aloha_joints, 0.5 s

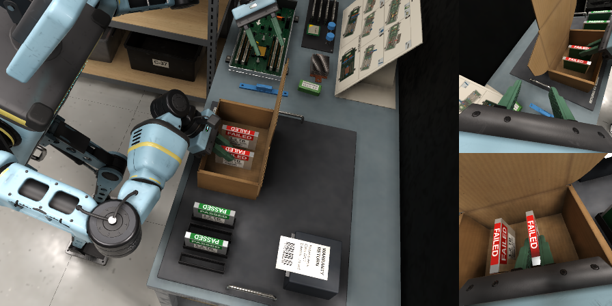R joints 116 14 -88 108 -142 94 90, 567 5 64, 73 1 -68, 2 -100 0, 15. L joints 94 49 -27 103 -98 81 -40, 602 260 216, 56 -54 -62, -82 -33 -46, 56. Torso joints 343. Base. Camera 639 -531 942, -7 52 -85, 97 23 6
[1.634, 0.861, -0.475, 1.803, -1.716, 1.421, -0.692, 0.51, 2.028, 0.250, -1.536, 1.887, -2.476, 1.632, 1.574, 0.13, 0.343, 0.000, 0.000, 0.000]

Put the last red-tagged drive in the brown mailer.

[1.636, 0.861, -0.475, 1.804, -1.715, 1.422, -0.691, 0.51, 2.107, 0.257, -1.476, 1.934, -2.377, 1.692, 1.561, 0.64, 0.343, 0.000, 0.000, 0.000]
